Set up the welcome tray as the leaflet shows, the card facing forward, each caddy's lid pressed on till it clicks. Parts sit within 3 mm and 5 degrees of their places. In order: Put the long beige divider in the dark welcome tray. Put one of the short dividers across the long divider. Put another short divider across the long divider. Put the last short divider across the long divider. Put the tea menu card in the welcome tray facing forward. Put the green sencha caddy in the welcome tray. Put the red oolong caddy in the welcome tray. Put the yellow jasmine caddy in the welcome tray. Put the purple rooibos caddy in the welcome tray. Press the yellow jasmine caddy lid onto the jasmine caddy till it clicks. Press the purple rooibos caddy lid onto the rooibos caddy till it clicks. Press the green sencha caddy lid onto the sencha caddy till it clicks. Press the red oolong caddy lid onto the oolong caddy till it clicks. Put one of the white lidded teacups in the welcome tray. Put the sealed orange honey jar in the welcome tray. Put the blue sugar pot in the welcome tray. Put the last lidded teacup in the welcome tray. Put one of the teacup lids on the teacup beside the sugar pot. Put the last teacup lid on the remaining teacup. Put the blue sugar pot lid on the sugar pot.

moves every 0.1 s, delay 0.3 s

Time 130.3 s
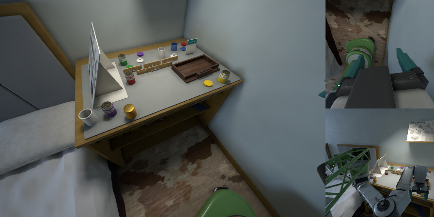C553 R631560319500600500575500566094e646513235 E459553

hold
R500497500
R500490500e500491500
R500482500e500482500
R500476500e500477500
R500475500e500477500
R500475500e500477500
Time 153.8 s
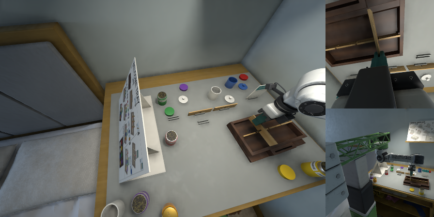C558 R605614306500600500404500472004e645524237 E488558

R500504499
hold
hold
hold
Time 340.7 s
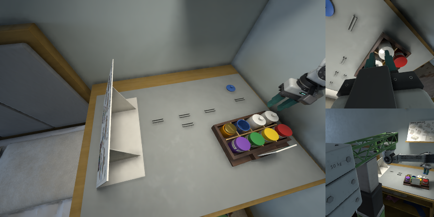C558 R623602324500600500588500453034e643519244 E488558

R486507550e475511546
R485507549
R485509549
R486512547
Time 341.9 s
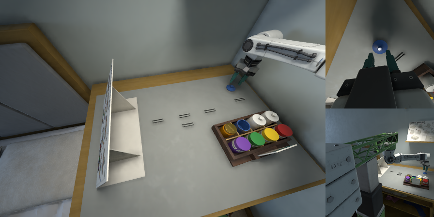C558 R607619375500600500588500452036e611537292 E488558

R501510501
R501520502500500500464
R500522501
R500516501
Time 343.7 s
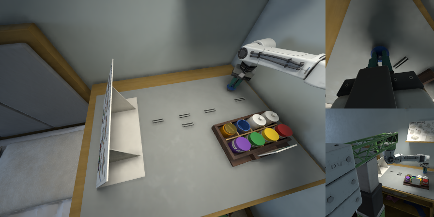C558 R607624374500600500588500452016e610540291 E488558

R489483450e529478465
R489485450
R489486450
R488485451
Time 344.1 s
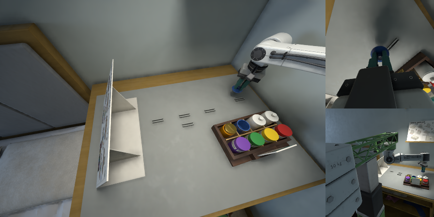C558 R604614357500600501588500452016e626530277 E488558

R488486451e516485467
R488486451e514484467
R489487450e512483466
R489491451
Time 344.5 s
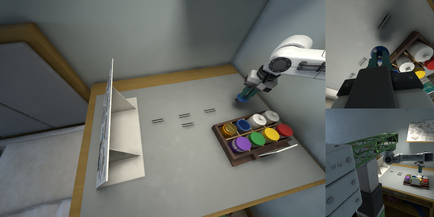C558 R599606336500600501588500453016e636522262 E488558

R490500455
R491509463
R494516478
R498517492
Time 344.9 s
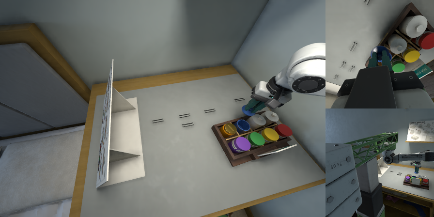C558 R594602315500600501588500452016e642516248 E488558

R500511499
R500504500
hold
hold
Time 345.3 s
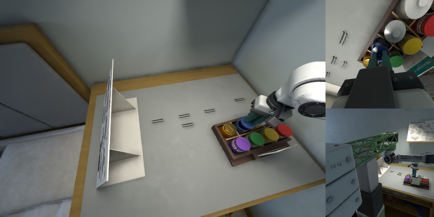C558 R592608304500600500588500453016e644521241 E488558

R500499500
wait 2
R500504500
R500508500
R500509501
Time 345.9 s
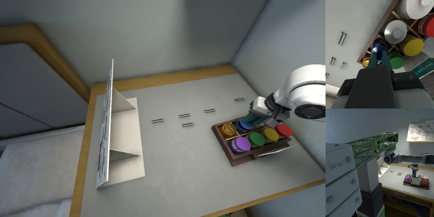C558 R592609304500600500588500452016e644521242 E488558

R500508500
R499506500
R499504500e500499502
R500502500e499499502
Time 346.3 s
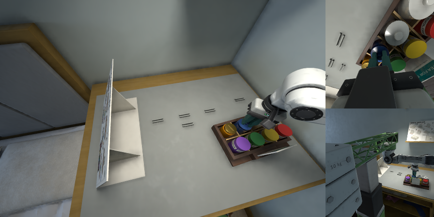C558 R592612305500600500588500452016e644524242 E488558

hold
hold
hold
R500500499500500500510
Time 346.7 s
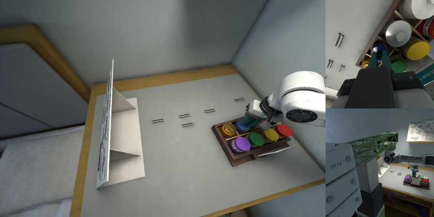C558 R592614305500600500588500452016e644524243 E488558

hold
R500500500
hold
hold
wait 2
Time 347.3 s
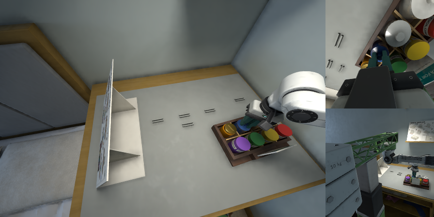C558 R592614304500600500588500452021e644525242 E488558

hold
R500488500
R499475500
R497464500
R494459500500500500540e497468499
R487461500500500500540
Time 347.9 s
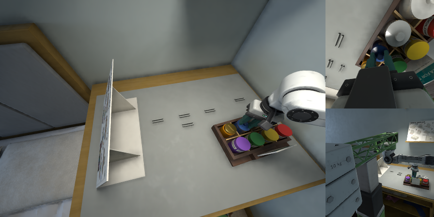C558 R592612305500600500588500452026e644524242 E488558

R480469500500500500540
R480479500499500500540
R486486500499500500540
R493493500500500500540
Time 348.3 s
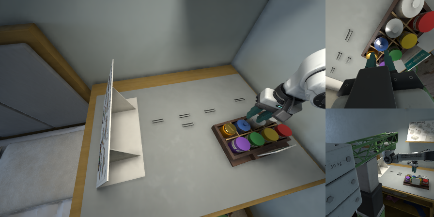C558 R589596305500600501588500452026e643512242 E488558

R498498500500500501540
R500500500500500501540
R500500500500500500532
hold
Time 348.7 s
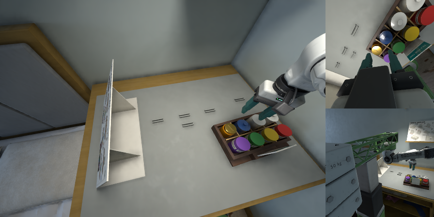C558 R583590304500600500588500452053e641508245 E488558

hold
hold
hold
hold
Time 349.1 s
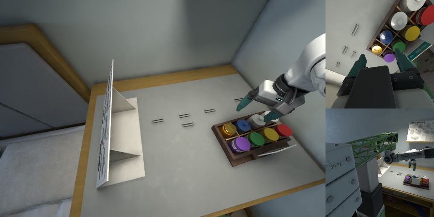C558 R583590304500600500588500452089e641508245 E488558

hold
hold
hold
hold
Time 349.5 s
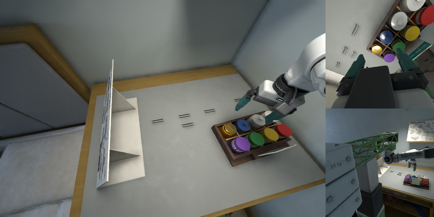C558 R583590304500600500588500452094e641508245 E488558

hold
hold
hold
hold
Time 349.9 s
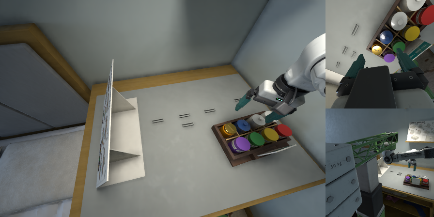C558 R583590304500600500588500452094e641508245 E488558

done
